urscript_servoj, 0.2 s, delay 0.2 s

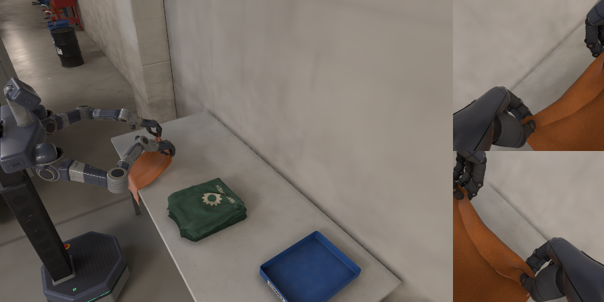R joints 33 80 -90 82 43 -47 49, 662 -94 147, 27 7 -96, 93 25 28, 3, tips 18 43 122, 20 61 126, 4 60 126, -13 53 122, -28 55 109. L joints 35 76 -82 81 43 -50 40, 669 112 161, 28 -7 -96, -93 24 -29, 0, tips 18 -48 121, 17 -63 126, 4 -56 124, -13 -52 121, -27 -54 109. Torso joints 550. Base. Camera 215 -1534 1231, 41 70 -59, 86 -51 -1
servoj([0.5818, 1.3980, -1.5682, 1.4245, 0.7460, -0.8145, 0.8509]) # right
rq_move(248) # right
set_thumb([0.018, 0.043, 0.122]) # right
set_index([0.020, 0.061, 0.126]) # right
set_middle([0.004, 0.060, 0.126]) # right
set_ring([-0.013, 0.053, 0.122]) # right
set_little([-0.028, 0.055, 0.109]) # right
servoj([0.6064, 1.3306, -1.4365, 1.4109, 0.7592, -0.8704, 0.7041]) # left
rq_move(255) # left
set_thumb([0.018, -0.048, 0.121]) # left
set_index([0.017, -0.063, 0.126]) # left
set_middle([0.004, -0.056, 0.124]) # left
set_ring([-0.013, -0.052, 0.121]) # left
set_little([-0.027, -0.054, 0.109]) # left
set_torso([0.550])
set_base([0.000, 0.000, 0.0000])

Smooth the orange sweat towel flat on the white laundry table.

servoj([0.4868, 1.3509, -1.5675, 1.1934, 0.7484, -0.6677, 0.7693]) # right
rq_move(255) # right
set_thumb([0.020, 0.069, 0.108]) # right
set_index([0.020, 0.040, 0.118]) # right
set_middle([0.004, 0.049, 0.121]) # right
set_ring([-0.013, 0.052, 0.122]) # right
set_little([-0.028, 0.054, 0.109]) # right
servoj([0.5071, 1.3024, -1.4363, 1.1806, 0.7652, -0.7218, 0.6267]) # left
set_thumb([0.019, -0.070, 0.108]) # left
set_index([0.020, -0.039, 0.117]) # left
set_middle([0.004, -0.049, 0.121]) # left
